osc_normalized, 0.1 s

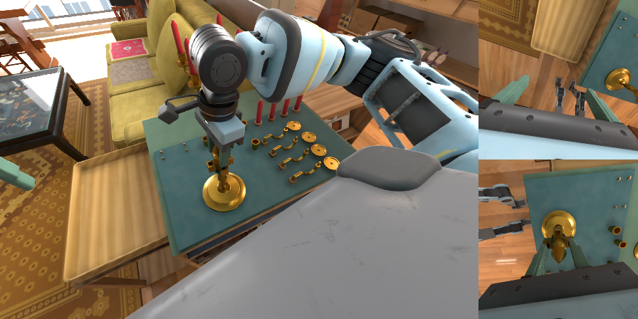R 436 -130 209, 1 10 -100, 100 4 2, 42. L 473 225 305, 0 0 -100, 0 -100 0, 110. Base. Head -32 54. Camera 197 -39 533, 50 -31 -81, -53 -85 0

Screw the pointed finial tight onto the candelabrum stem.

[0.000, -0.003, 0.005, -0.008, -0.002, 0.225, 0.24, 0.000, 0.000, 0.000, 0.000, 0.000, 0.000, -1.00, 0.000, 0.000, 0.000, 0.000, 0.000]
